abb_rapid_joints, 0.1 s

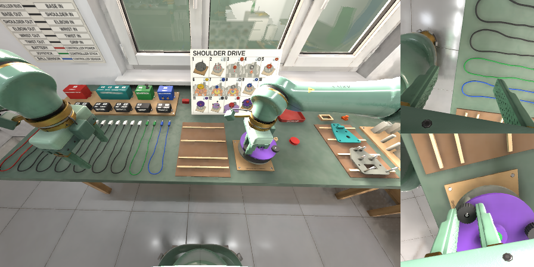R joints 110 42 -102 117 -121 97 -44, 468 -168 102, -1 -1 -100, 100 -2 -1, 25. L joints 111 72 -88 131 -123 115 106, 410 298 172, 0 0 -100, 100 -9 0, 77. Torso joints 190. Base. Head 0 51. Camera 212 0 496, 63 0 -78, 0 -100 0
T_ROB_R: MoveAbsJ [109.8,42.5,-101.9,117.0,-120.6,97.3,-44.2], vmax, fine, tool0;
T_ROB_R: g_MoveTo 24.6;
T_ROB_L: MoveAbsJ [111.0,72.3,-88.5,131.5,-122.7,115.1,106.1], vmax, fine, tool0;
T_ROB_L: g_MoveTo 76.7;
Set_torso [189.9];
Set_base [0.0,0.0,0.0];
Set_head [0.0,51.0];

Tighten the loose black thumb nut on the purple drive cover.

T_ROB_R: MoveAbsJ [106.9,42.8,-98.4,116.9,-123.2,100.1,-20.1], vmax, fine, tool0;
T_ROB_R: g_MoveTo 0.0;
T_ROB_L: MoveAbsJ [110.9,72.3,-88.5,131.4,-122.7,115.1,106.0], vmax, fine, tool0;
Set_base [0.1,0.0,0.0];
